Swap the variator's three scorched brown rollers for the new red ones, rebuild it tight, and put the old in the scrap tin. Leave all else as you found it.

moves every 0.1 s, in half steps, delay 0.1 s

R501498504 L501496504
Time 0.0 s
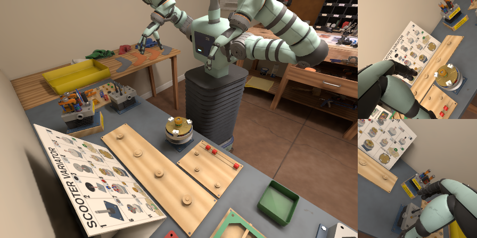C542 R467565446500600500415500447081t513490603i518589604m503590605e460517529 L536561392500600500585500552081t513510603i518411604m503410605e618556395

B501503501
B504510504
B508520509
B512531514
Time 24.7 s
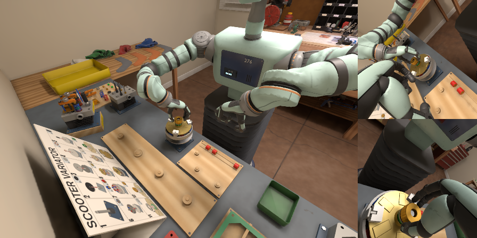C542 R497614378500600500600500503039t512514604i520565606m505565606e462593442 L537592342500600500571500430028t513489590i513433591m505463563e622529324

R502498502500610500500t500507500i500494500m500494500
R502498502500610500500t500511500i500489500m500489500
R502496502500584498500t501507499i500497499m500497499
R502496502500540498500t502513497i499496498m500495497
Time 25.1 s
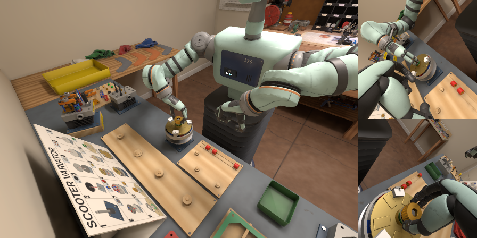C542 R497614378500600499574500433029t511518605i520560606m505560606e467607453 L537592342500600500571500430028t513489590i513433591m505463563e622529324

Rt504521494i499492497m500491496
R502496500t504521494i499491498
Rt504521494i499490498m500490497
R504496502500476500500t503521494e498492486
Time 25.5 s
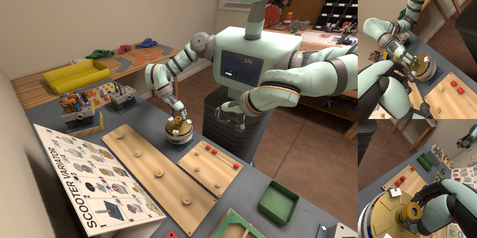C542 R496614378500600500572500430027t512520604i520559605m506559605e467608453 L537592342500600500571500430028t513489590i513433591m505463563e622529324

R504496502500432500500
R504496502500400500500
R504496502500390500500
R504496502500390500500e486414434
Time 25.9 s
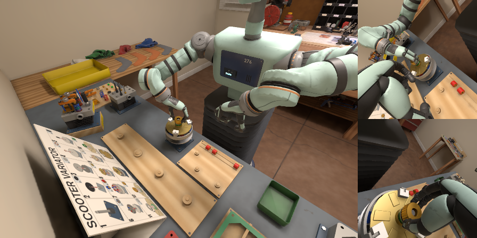C542 R496614378500600500599500487027t513519604i520559605m505558605e463596444 L536592342500600500571500430028t513489590i513433591m505463563e622529324

R504496504500390500500
R504496504500390500500
R504496504500390500500
R502496504500390502500
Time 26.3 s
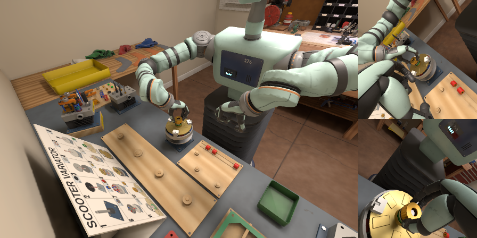C542 R497614377500600499576500565026t514519605i520558605m505558605e463575430 L537592341500600500571500430028t513489590i513433591m505463563e622528324

R502496504500390502500
R502494504500390500500t499523493
R502496504500390500500e539422457
R502496504500388502500
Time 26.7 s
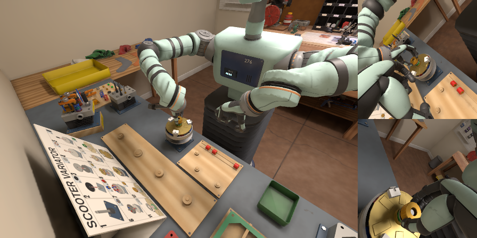C542 R497614377501600499505501600026t514519605i520559605m505558605e470555419 L537592341500600500571500430028t513489590i513433591m505463563e622528324

R502496504500388502500
R500496504500390502500
R500496504500390502500e514454502
R500496504500390502500
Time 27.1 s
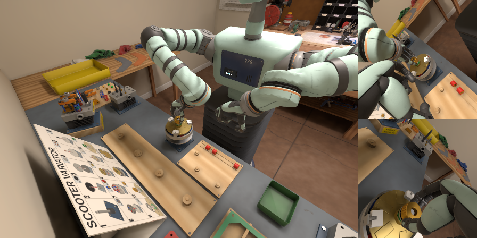C542 R497614377500600500429500571026t514520604i520559605m505558605e475543416 L537592341500600500571500430028t513489590i513433591m505463563e622528324

R500496504500388500500
R500496504500390500500t499521493
R500496504500390500500e475476547
R500496504500390500500
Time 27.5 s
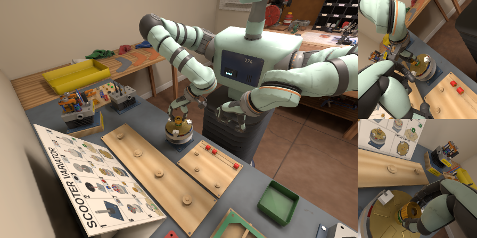C542 R497614377500600500400500495026t513520604i520559605m505559605e473535424 L537592341500600500571500430028t513489590i513433591m505463563e622528324

R500496504500390500500
R500496502500390500500
R500496502500390500500
R500496502500390498500t500511498i499495499m500495499
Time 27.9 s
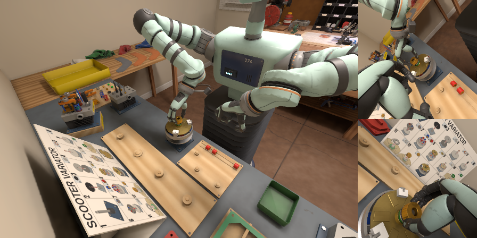C542 R497614378500600501436500423026t512521604i520559605m505559605e464534441 L537592342500600500571500430028t513489590i513433591m505463563e622528324

R500496502500390498500t501500500i500501500m500499500
R500496502498440500500t501499500m500501500
R500496502498528500500t500499500i500502500m500501500
R502498502500588498500t500499500i500502500m500502500
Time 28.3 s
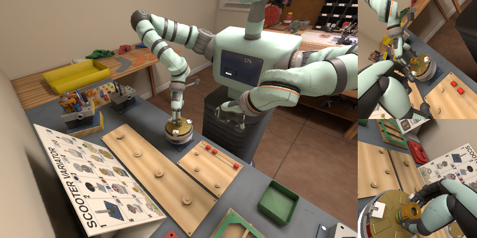C542 R496614378500600501467501406030t513518604i521562605m505561605e461536450 L536592342500600500572500430028t513489590i513433591m505463563e622528324

R504496500498608500500t500498500i500502500m500503500
R502496500498612502500t500495500i500503500m500504500
R500496500500612502500t500496500i500502500m500503500
R500498504500610500500m500501500
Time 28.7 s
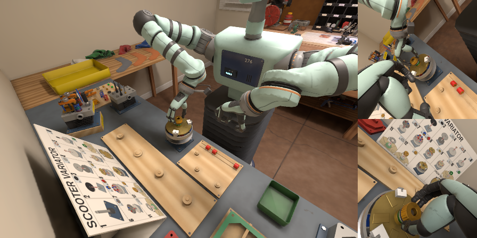C542 R496614377500600500408500460038t513515605i521564605m505565606e469535430 L537592341500600500571500430028t513489590i513433591m505463563e622528324

R500498504500610500500
R502498504500610502500i499500500
R502496502500610502500
R502496502500610500500e509538470
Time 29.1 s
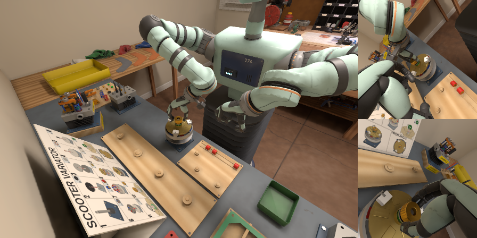C542 R497614378500600500409500541038t513514605i520565605m505565606e475539418 L537592342500600500571500430028t513489590i513433591m505463563e622528324

R500498504500608500500
R498498504500608500500
R500498504500608500500e482554503
R500500504500608500500
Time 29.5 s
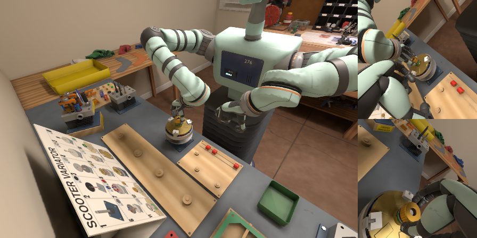C542 R497614378500600500469500595038t513514605i520565605m505565606e473549416 L537592341500600500571500430028t513489590i513433591m505463563e622529324

R500498504500606500500
R500498502500606500500e465582535
R500498502500608500500
R500500504500608500500
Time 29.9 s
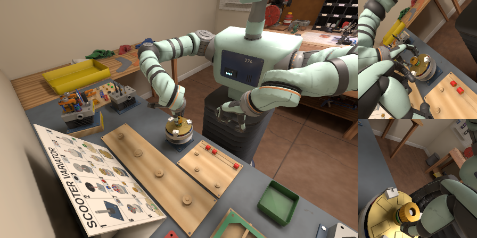C542 R497613377500600500549500587038t513514605i520565605m505565606e466566424 L537592341500600500571500430028t513489590i513433591m505463563e622528324

R500500504500608500500
R500498504500608500500
R500498502500610500500e496604566
R500498502500610500500
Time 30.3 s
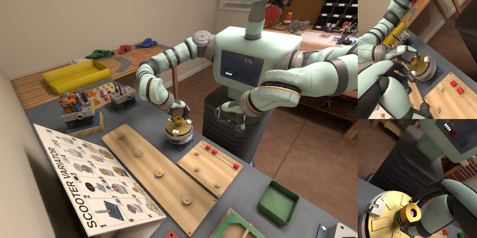C542 R497614378500600500597500524038t513514605i520565605m505565606e462588438 L537592342500600500571500430028t513489590i513433591m505463563e622528324

R500498502500610500500
R502496502500610500500t500506500i500495500m500494500e521582553
R502496502500610500500t500511500i500489500m500489500
R502496502500584498500t500505499i500498500m500497499
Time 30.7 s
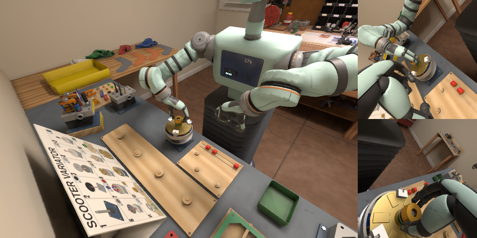C542 R497614378499600500583500444029t513518605i520560605m505560606e466606450 L537592342500600500571500430028t513489590i513433591m505463563e622529324

R502496502500540498500t501512497i500496499m500495498
Rt503520494i499493498m500491496
Rt503520494i499492498m500490496
Rt503521494i499490498m499488496
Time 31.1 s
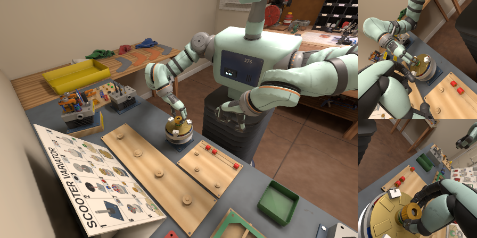C542 R497614378500600500571500430027t512520604i520559605m506560605e468609452 L537592342500600500571500430028t513489590i513433591m505463563e622529324

R502498500500474500500
R502498502500432502500
R502498502500402502500m500490497e479438455
R502496502500392500500
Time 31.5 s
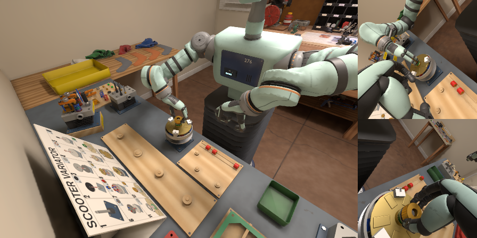C542 R497614378499600500595501467026t514520604i520558605m504559605e464601447 L537592342500600500571500430028t513489590i513433591m505463563e622528324

R502496502500390500500
R504496502500390500500
R504496502500392500500
R504496502500390500500e514404430
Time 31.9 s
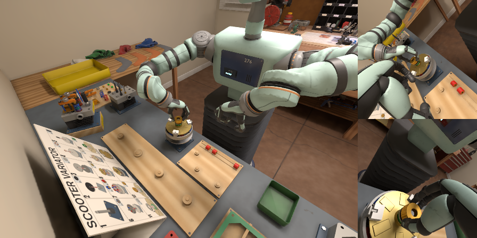C542 R497614378500600500588500548026t515519604i520558605m505558605e462580433 L537592342500600500571500430028t513489590i513433591m505463563e622528324

R504496502500390500500t499522493
R504496504500390500500
R502496504498390500500
R504496504498390500500
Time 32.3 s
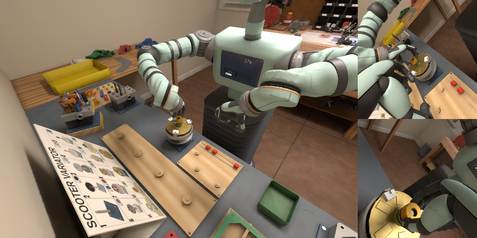C542 R496614377501600500525500597026t515520604i520558605m505558605e468559421 L537592341500600500571500430028t513489590i513433591m505463563e622529324

R504496504498390502500
R502498504500390502500t498522493e531440479
R502498504500388502500
R502496504500388500500
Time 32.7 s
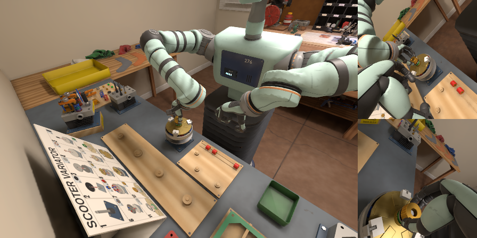C542 R496614377500600500446500584026t515520604i520558605m505559605e475545416 L537592341500600500571500430028t513489590i513433591m505463563e622528324

R502498504500388500500
R502498504498390500500e493468524
R502496504498388498500t498522493
R502498504500388498500
